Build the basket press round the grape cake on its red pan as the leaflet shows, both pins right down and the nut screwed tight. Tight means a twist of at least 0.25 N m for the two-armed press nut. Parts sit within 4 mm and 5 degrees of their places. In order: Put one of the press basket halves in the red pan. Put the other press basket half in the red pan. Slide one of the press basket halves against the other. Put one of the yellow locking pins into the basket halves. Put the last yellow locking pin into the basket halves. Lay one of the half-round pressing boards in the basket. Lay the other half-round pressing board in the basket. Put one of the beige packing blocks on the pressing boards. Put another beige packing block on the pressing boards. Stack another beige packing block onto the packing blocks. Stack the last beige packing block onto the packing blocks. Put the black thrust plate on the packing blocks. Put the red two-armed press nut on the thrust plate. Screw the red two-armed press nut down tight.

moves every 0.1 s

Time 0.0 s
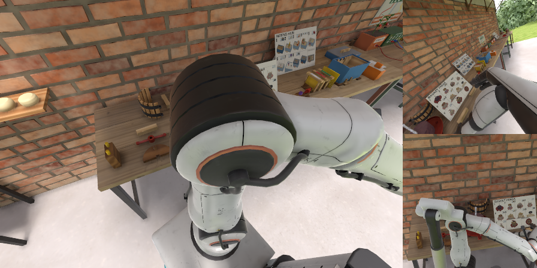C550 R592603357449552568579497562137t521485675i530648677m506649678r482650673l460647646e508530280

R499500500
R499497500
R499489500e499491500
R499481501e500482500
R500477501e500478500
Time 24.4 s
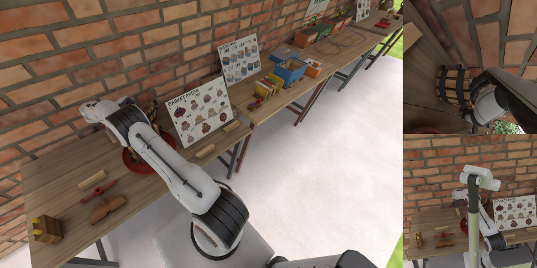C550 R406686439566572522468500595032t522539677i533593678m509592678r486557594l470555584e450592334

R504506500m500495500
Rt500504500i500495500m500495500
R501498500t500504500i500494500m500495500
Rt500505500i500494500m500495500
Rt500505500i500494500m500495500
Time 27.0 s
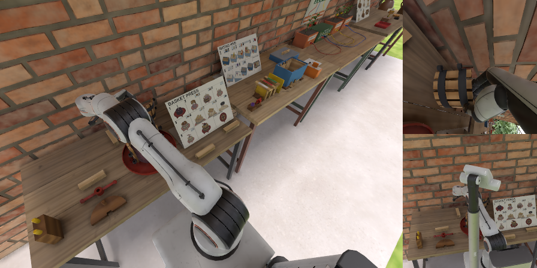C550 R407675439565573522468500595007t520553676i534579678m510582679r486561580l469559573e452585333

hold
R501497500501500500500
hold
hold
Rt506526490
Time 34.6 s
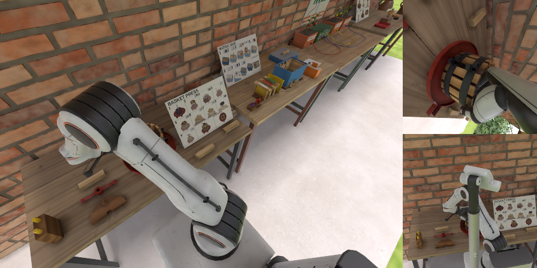C550 R435676367584553504475533591006t526542678i531571675m508568672r486561579l469559572e459554306

R494504509
R493503509500501499500
hold
hold
hold
R499500502500500500500
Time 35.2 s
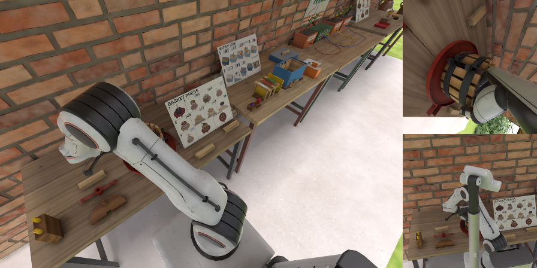C550 R435676368585553503476533591006t525542678i531570675m508568672r486561579l469559572e458555307

hold
R499501503
hold
R500499501
hold
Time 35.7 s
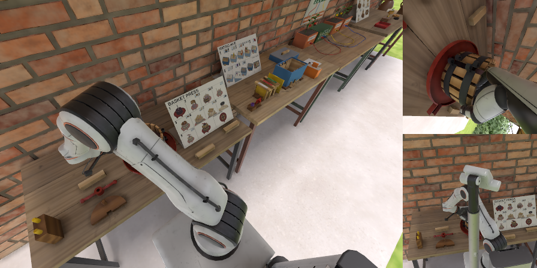C550 R436675366585553503476533591006t526544678i531572675m508570673r486561579l469559572e459554306

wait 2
R501499500500500500500
hold
R501499501
hold
R501500501t499527491i499493497l499500500
Rt499511497i500497499m500499499r501500500
Rt500499500i500501500m500501500
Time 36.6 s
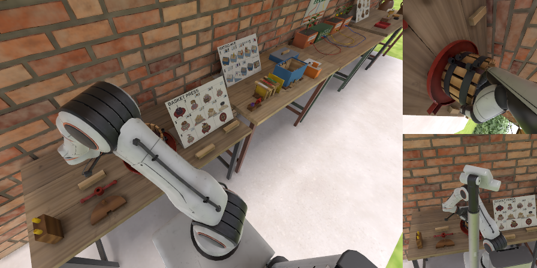C550 R436675366585552503476533591007t526544678i532574676m508571673r486561579l468559572e459554305

Rt500499500i500502500m500502500
Rt500499500m500503501r499500500l501500500
Rt499500500i500504501m500503501
Rt499498499i501509502m500507501r499499501l501499501
Rt496501499i502514503m500510503r500499502l501499502
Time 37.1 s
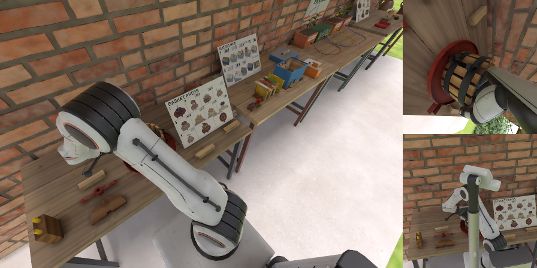C550 R436675366585552503477534591015t526540678i531574674m508577674r486560580l468558573e459555305

Rt495503498i503517503m501511503r500497509l501497508
Rt496504499i503520505m501508503r500497507l501497506
R500499502i504523505m501506502r500496506l502497505
R495497507500500501500t499499500i504528505m500506501r500498504l501499504
R488492512i504530505r500500503l501500502
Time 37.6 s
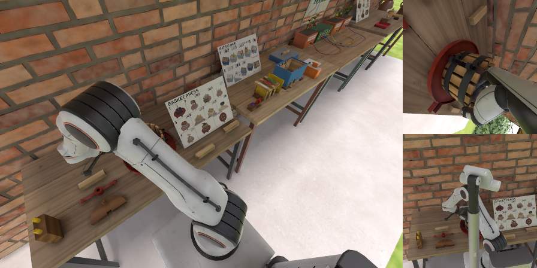C550 R435674367585552502477534591024t522541677i532581675m509589678r486556590l470555581e459554306

R483484512i505533506m500503500r500500503l500500502
R486480505t499500499i504523503r500500502l500500502
R484477501t499501499i502510501r500500503
R480478499t500501499i499491499r500501502l501501502
R481484499t500501500i497483499
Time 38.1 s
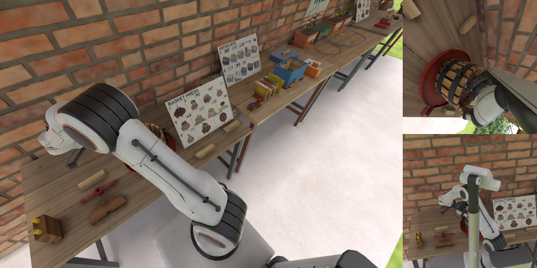C550 R424664368585553503476534591036t521541676i536605679m509591678r486557593l470555584e459555305

R487490499i497483498
R494494500
Ri500496499
hold
hold
R499498502500498502500t500499500i500501500m500501500
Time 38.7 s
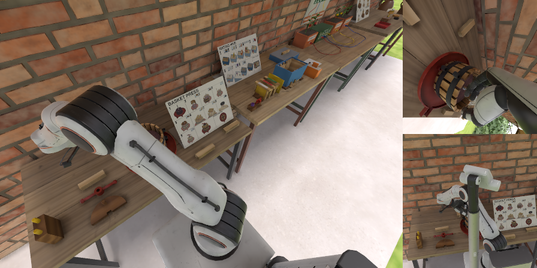C550 R422662368585553502476534591029t521541676i534592678m509591678r486557594l470555584e458556305

R495496505501497505500
R492493511502496509500m500501500
R491492517503494512500
R492491523504492513500
R494492527504491514500
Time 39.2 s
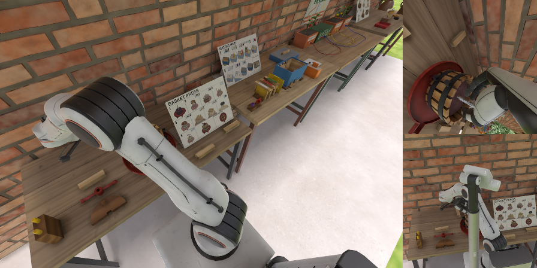C550 R417660375576564511465527590031t521540676i534593678m509592678r486557594l470555584e464551304

R495494530503491516500
R497496531503492516500
R498499533503492516500
R498504532502492516500
R499508528501492515500
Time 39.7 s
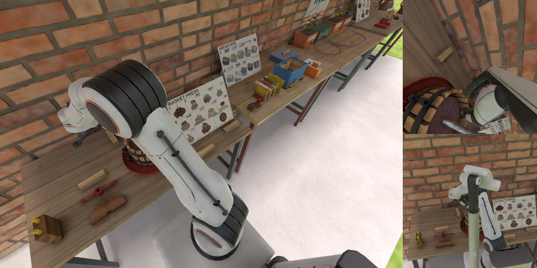C550 R412660394551582526445509583031t521540676i534593678m509592678r486557594l470555585e474545306

R500509523501493513500i500499500
R501508517500495510500
R502506511500497507500
R502503505500499504500
hold
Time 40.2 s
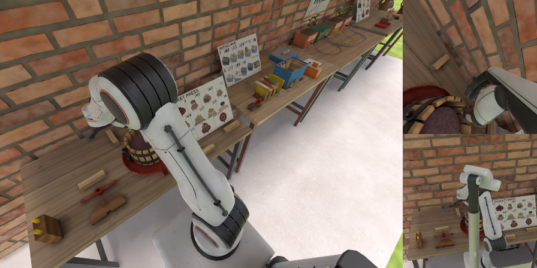C550 R411664402537588529438500579031t521540676i534592678m509592678r486557594l470555585e478544309

hold
hold
hold
R503506501t500501500i500501500
R504512503500499500500t501505499i499499500m500498499r500500499l500500499
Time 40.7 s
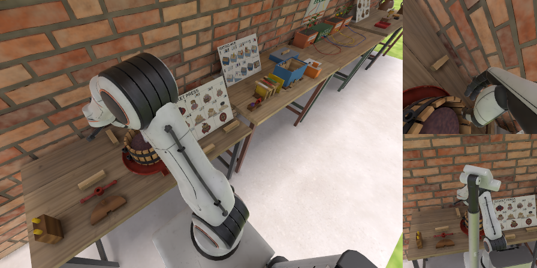C550 R411665403536589529438500579031t521541676i534592678m509592678r486557594l470555585e477544310

R504515504t500501500i500501500m500499500r499500500l499500500
R504512503t501504499i500498499m500498499r500500499l500500499
R503511501t501507498i500496499m500496499r500500496l501500496
R502511500t500500501i500500501m500499501r500500501l501500501
R502510500t499500501i500499501m500497501
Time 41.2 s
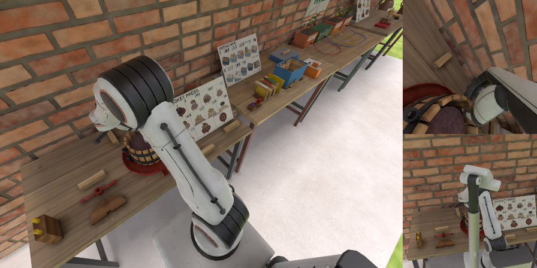C550 R412672404536588529438500578021t522547675i534590677m509589677r486557591l470555582e475547313

R502509500t499499502i500498501m500497501l500500503
Rt500503500i500495500m500495500
Rt500504500i500495500m500495500
Rt500505500i500495500m500495500
Rt500504500i500495500m500495500
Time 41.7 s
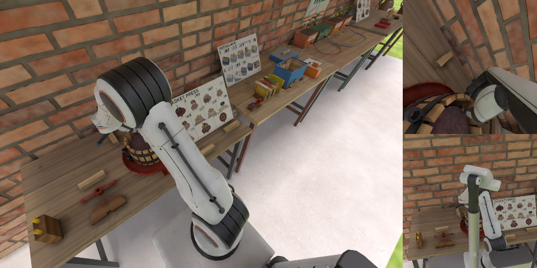C550 R413675404536588529438500578015t521549677i534585678m509583678r486557594l470555585e474548314

Rt500504500i500495500m500499500
Rt500504500i500494500
Rt500501500i500499500m500498499
Rt501507498i499497498m499494498r500501498l500500498
Rt501513495i498494497m499491496r500500496l501500496
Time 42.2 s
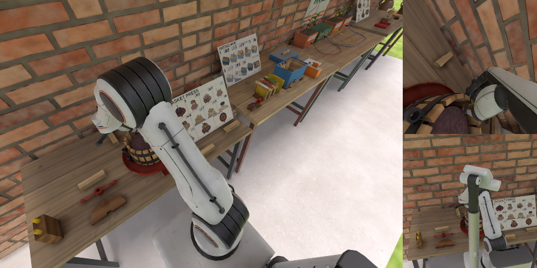C550 R412675405536589529437500578010t521551677i534582679m509582678r486557594l470555585e474548314

Rt502517494i498491497m499490496r500500496
Rr500500496l501501496
Rr500500496l501501496
Rr500500496
Rr500501496l500501497
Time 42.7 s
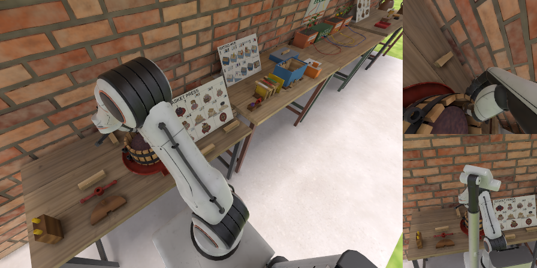C550 R413675404536589529437500578008t521552676i533581678m509581678r486557588l470556579e474548314

Rr500501496l500501497
hold
Rt502519494i498491497m499490496r500501496l500501497
R502499499t502521493i498490496m499489495l500501497
R504499499
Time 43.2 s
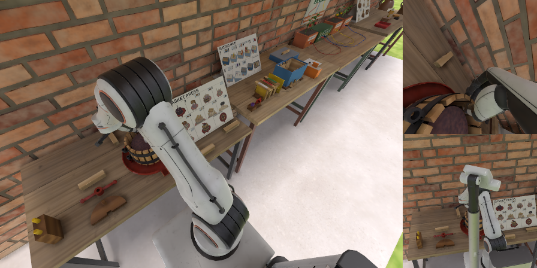C550 R413675404536589529437500578007t521552676i533581678m509581678r486558581l469558574e474548313

R504499499r499502498l500501498
R504499499l500501499
R504499499r499502499
R504499499
R504499498
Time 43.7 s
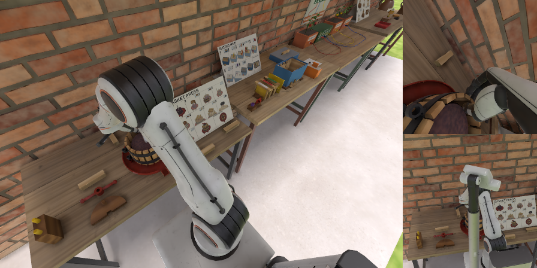C550 R414675404536588529437500578007t521553676i533581678m508581678r486560580l469559572e475547313

R504499498
R504499499
R503499500500499500500
hold
hold
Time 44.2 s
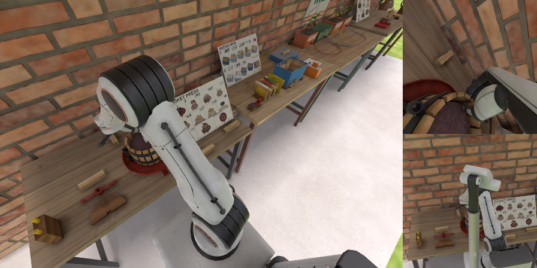C550 R415675404536588530437500578007t522553676i533582678m508581678r486560580l469559572e476546313

hold
R501499499500498501500t501524491i498486495m500488494r500501499
R502499499500496501500m500487494
R502500499500495500500t501525490
R502500498500495500500
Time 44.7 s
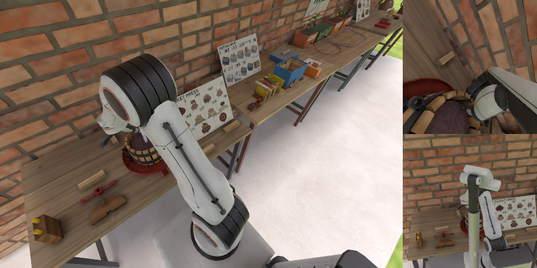C550 R415675404534589532433499574007t522553676i534582678m510580678r486561579l469559572e477546313

R502500498500495500500
R502500499500496500500
hold
hold
hold
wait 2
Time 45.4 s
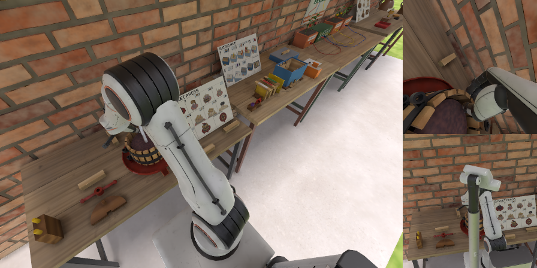C550 R415675404532589533430499571007t523553676i534583678m510580678r486561579l469559572e478545313

R502500498500498500500t499524491i497484494m498489495
R503499498
R503499497500498500500t498524491
R503499498500498500500
hold
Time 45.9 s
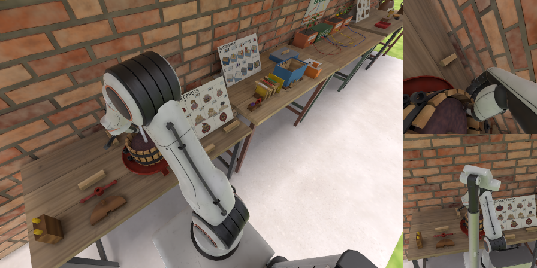C550 R416675403532588534428499569007t523553676i534583678m508580678r486561579l469559572e479544312

hold
hold
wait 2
R501499500499501500500
R501499500499503500500
R501499500500503500500
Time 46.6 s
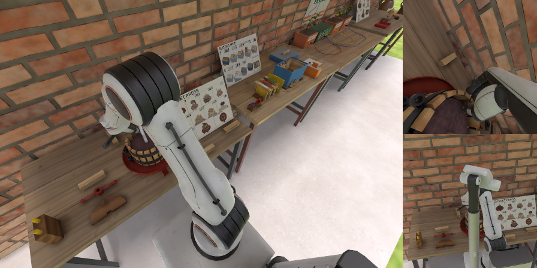C550 R416675403533589533430499572007t522553676i534582678m508580678r486561579l469559572e478545312

R501499500500503500500
R501499501500502500500
R501499501500501500500
R501499502t498524491
R501499502500501500500
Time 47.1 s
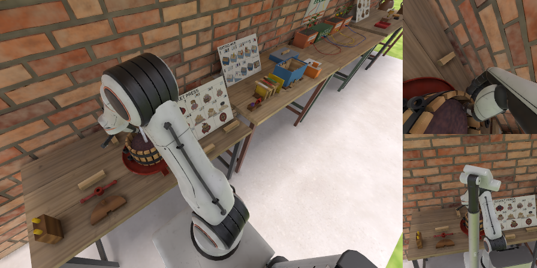C550 R416675404534589532432499574007t522553676i534582678m508580678r486561579l469559572e478545313

hold
hold
hold
R501499501500498500500
R501499501500497500500
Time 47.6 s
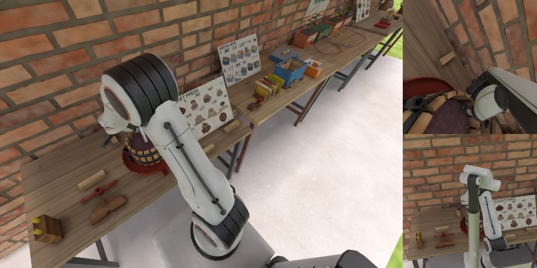C550 R416675404533589532432499573007t522553676i534582678m508580678r486561579l469559572e477545313

R501499501
R501498501500498500500
hold
Rt497524491m500489495
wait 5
R500498499
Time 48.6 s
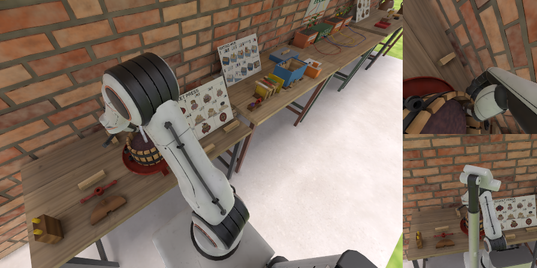C550 R416675404533589533431499572007t522553676i534582678m509580678r486561579l469559572e478545313

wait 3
Rt498512496i499493498m499494498
Rt500501500i500500501m500499500
Rt500499500i500501500m500501500
Rt500499500i500501500m500502500
Rt500498499i500502499m500502499
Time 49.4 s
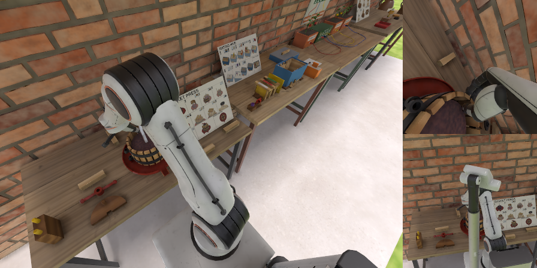C550 R415675404533589533430499572011t522551677i534583679m509582679r486561579l469559572e478545313

Rt500498499i500503499m500503499
Rt500494500i500505500m500506500r500498505l501498505
Rt500496500i500503500m500505500
Rt500497501r500498510l501497508
Rr500498507l500499505
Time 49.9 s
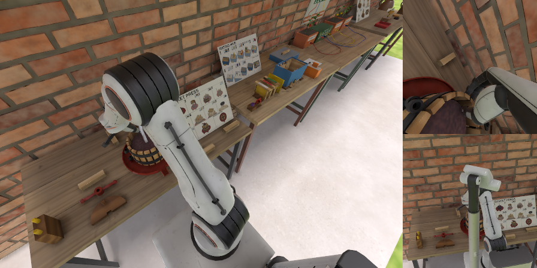C550 R415675404533589533430499572021t522546676i534588678m509588678r486559584l469557576e478545313

R501495499t500496500i500504500m500504500r500500505l500500504
R500486498r500500503l500500502
R497478498r500500503l501500502
R494473500l501500502
R493477503r500499502l501500502
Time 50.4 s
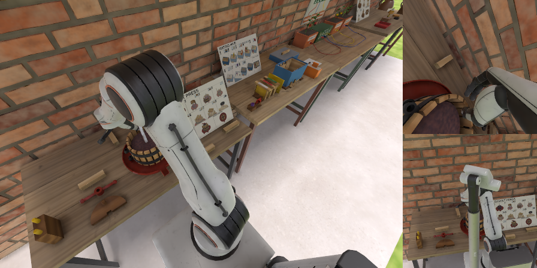C550 R414667404533589533430499572029t521542676i534591678m509592678r486558592l469556582e480543310

R491486507
R493495508500500500500l500499501
Rl500499501
hold
hold
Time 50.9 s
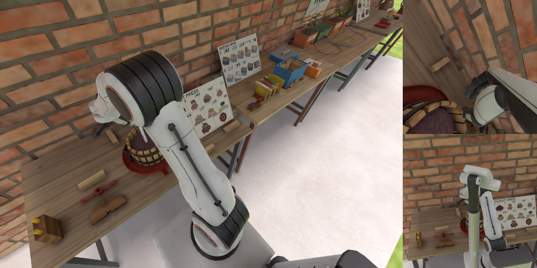C550 R411663406533589533430499572029t521542676i534591678m509592678r486557593l469555584e480543310

R501499500
hold
hold
R501500500
hold
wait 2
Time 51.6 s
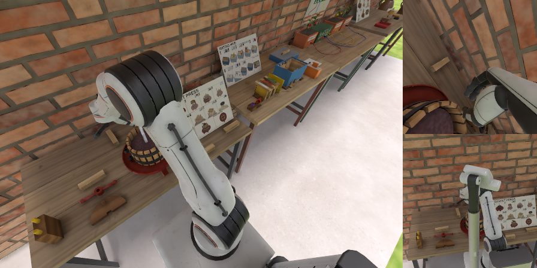C550 R411663407533589533430499572029t521542676i534591678m509592678r486557593l469555584e480543311

R505505497500502500500m500499500
R510511494500505500500
R511514493500506500500
R509514495500505500500
R506514497
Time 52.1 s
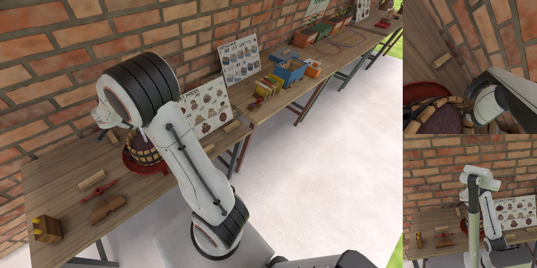C550 R414669404535589530436499577029t521542676i534591678m509591678r486557593l469555584e478544311

R504512499500501499500t500501501i500497500m500497500
R503511500t500504501i500495500m500495500
R502510500t500504500i500494500m500495500
R502506500t500506500i500494500m500495500
Rt500506500i500494500m500495500
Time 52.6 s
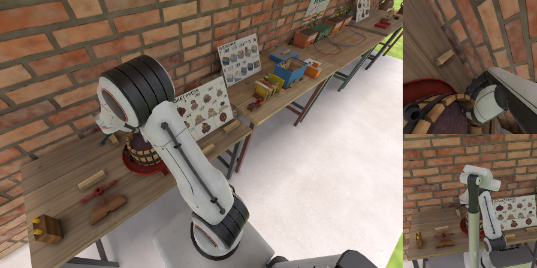C550 R415675404536588530437500577020t521545677i534586678m509586678r486557593l469555584e476547313

Rt500505500i500494500m500495500
Rt500506500i500494500m500494500
Rt500506500i499500500m500500499
Rt501502499i499497499m500499499
Rt501509497i498494498m499496498r500500498l501500499
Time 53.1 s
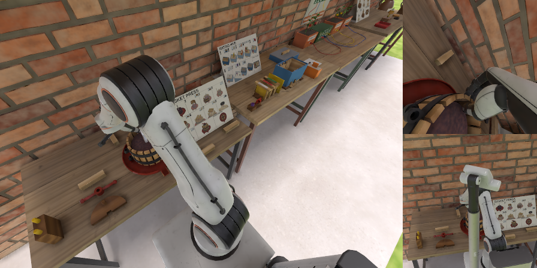C550 R415675404536588530437500577010t521551678i534582679m509582678r486557593l469555584e476547313

Rt502515494i498489496m499491496r500500496l501501496
Rt503520493i498488496m499489496r500500496
Rr500500496l501501496
Rr500500496l501501497
Rr500501496l501501497
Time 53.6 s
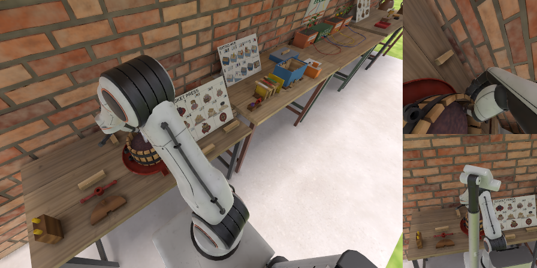C550 R415675404536588530437500577007t521551676i534580678m509580678r486557588l470557579e476547313

Rr500501496l500501497
Rr500501496l500501497
R501499500500502501500
R500499501500504501500r499501496l500501497
R500498501500503500500
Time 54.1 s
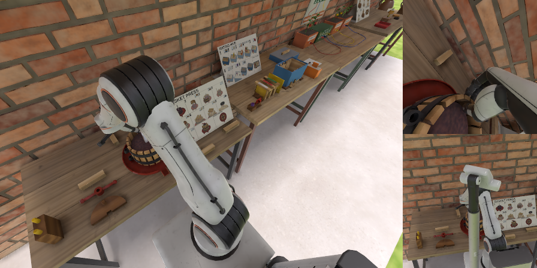C550 R415675404536589529438499579007t521551676i534580678m509580678r486558583l470558575e475547313

R500498501500502500500
R501498500t503520493r500502498l500501498
R502498498500501500500
R503498497
hold
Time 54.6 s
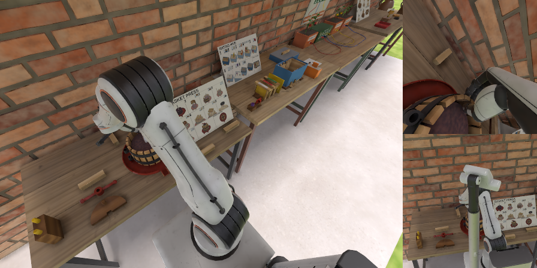C550 R416675404537589528441500581007t521551676i534580678m509580678r486560579l469560572e475547313

hold
R501499499
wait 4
R501498498
hold
hold
hold
Rt501510497i499495498m500495498
Rt500501500i500499500m500499500
Rt500499500i500501500m500501500
Rt500499500i500502500m500502500
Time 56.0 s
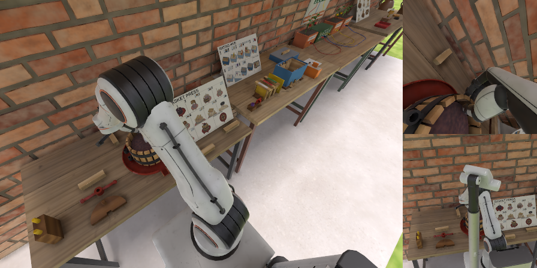C550 R416675404537589528441500580011t521550677i534581679m509581678r486560579l469560572e475547313

Rt500498499i500502499m500502499
Rt500498500i500503500m500503500
Rt500495500i500506500m500506500r500500504l501498504
Rt501497500m500505500r500498505l500498504
Rr500497511l501497508
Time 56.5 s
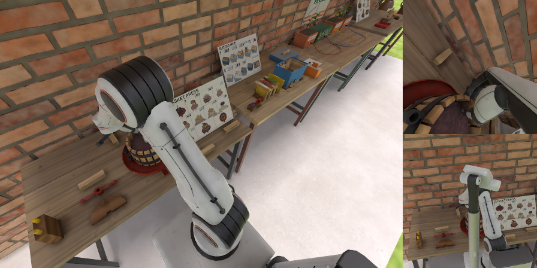C550 R416675404537589528441500581021t521545676i534588678m509588678r486559584l469558576e475547313

Rr500498508l500499505
R501494499t500496500i499504500m500504500l500500505
R500486498r500500503l500500502
R497478498r500500503l501500502
R494473500l501500502
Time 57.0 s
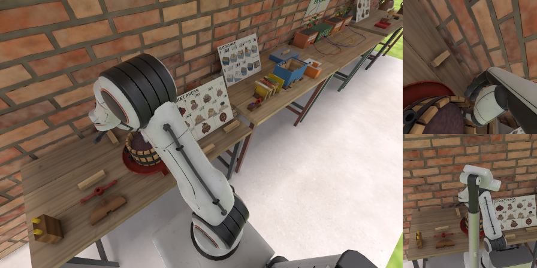C550 R414668403537589528441500580029t521542676i533592678m509592678r486557593l469557582e477545311

R492477504l501500502
R491486509r500500501l500499502
R493496508
R497498504l500499501
hold
